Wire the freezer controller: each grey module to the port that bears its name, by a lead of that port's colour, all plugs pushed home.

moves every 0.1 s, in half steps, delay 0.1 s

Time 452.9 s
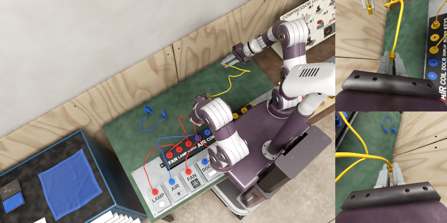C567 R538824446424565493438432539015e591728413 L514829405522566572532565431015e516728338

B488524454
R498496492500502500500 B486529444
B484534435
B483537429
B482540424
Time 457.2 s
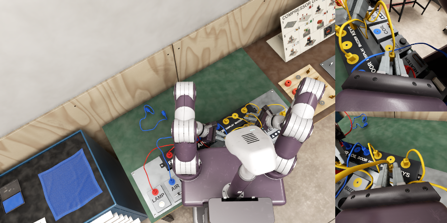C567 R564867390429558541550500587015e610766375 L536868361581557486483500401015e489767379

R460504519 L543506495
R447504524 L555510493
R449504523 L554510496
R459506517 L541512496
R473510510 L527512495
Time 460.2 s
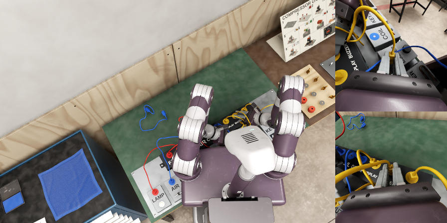C567 R551874397429558540550501587015e595773383 L550875360581557486483500401015e506774379

hold
hold
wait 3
L502502499
hold
hold
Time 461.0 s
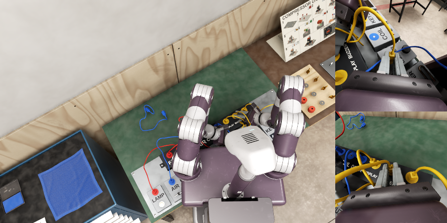C567 R551874396429558540550500587015e595773383 L550874360581557486483500401015e506774379

L501500497
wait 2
L502504499
L504510498
L505514497
L507518496
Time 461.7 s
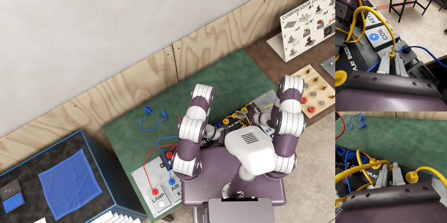C567 R551874396429558540550500587015e595773383 L550875360581557486483500401015e507774379

L505520497
L504520498
hold
L505520497
hold
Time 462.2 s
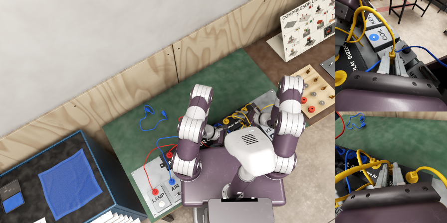C567 R551874396429558541550500587015e595773383 L550875360582555486483501401015e506776380

hold
L503510496
L499502494
L499500494
hold
hold
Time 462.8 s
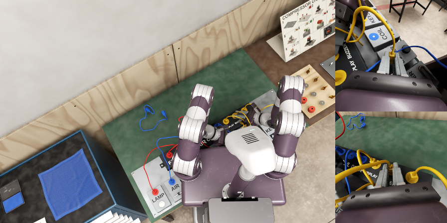C567 R551874396429557540550501587015e595773383 L550875359581557486483500401015e506774379

hold
L502498499
L504496500
L507496501
L510498501
L507500501
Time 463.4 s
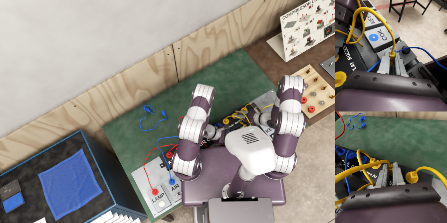C567 R551874396429558540550500587015e595773383 L551874359581557486483500401015e507774378

L504502500
L502502499
L501504497
L501506497
L501508497
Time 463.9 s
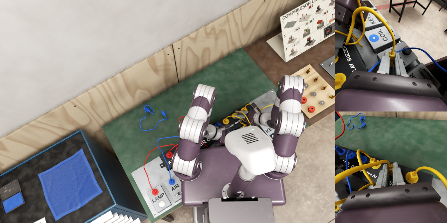C567 R551874396429558540550500587015e595773383 L552875360581557486483500401015e509774378

L502508499
L502510499
hold
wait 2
L501508497
L497510499
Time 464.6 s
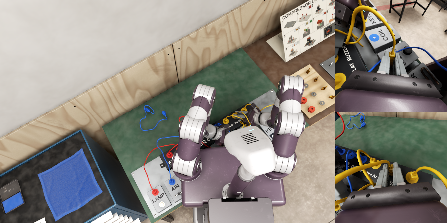C567 R551874396429558540550500587015e595773383 L552876360581556486483501401015e508775379

L495508498
L493508499
L490508499
L488506499
L488506499
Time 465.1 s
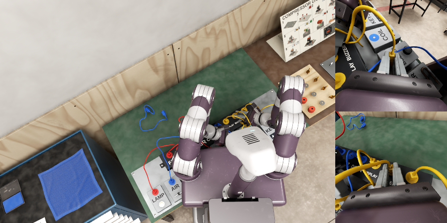C567 R551874396429557540550500587015e595773383 L552876360582555486483501401015e507777380

L487506500
hold
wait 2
L495504498500500504500
L499500498500500500510
L501500497
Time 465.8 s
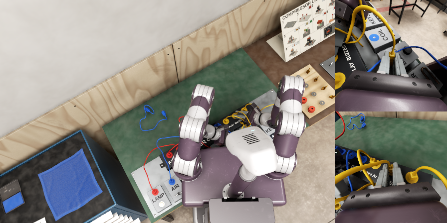C567 R551874396429557540550500587015e595773383 L551876360583554486483500402025e507777380

hold
hold
hold
L497494499500500504500
L496490500501500506500
